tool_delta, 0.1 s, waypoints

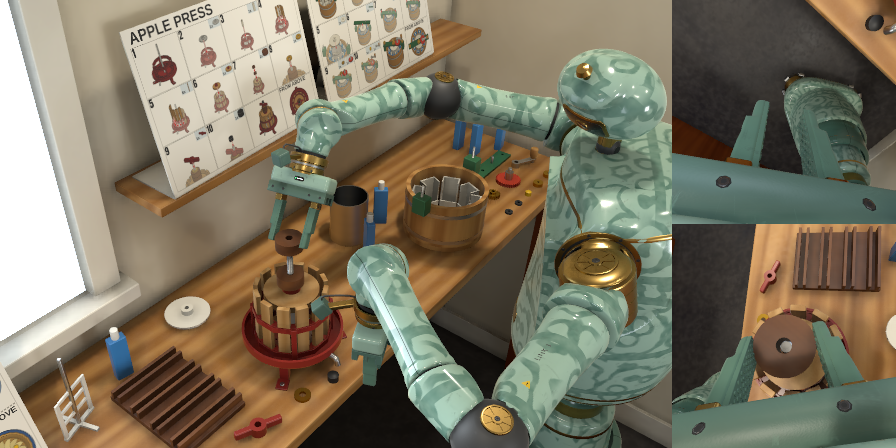R -80 777 1015, -25 80 -55, -92 -1 40, 50. L 64 877 794, -1 100 0, 26 0 96, 28. Base. Camera 1057, 0 59 81, 100 -1 0

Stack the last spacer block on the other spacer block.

R494500508499500501489 L500501500501500500500 B500500500
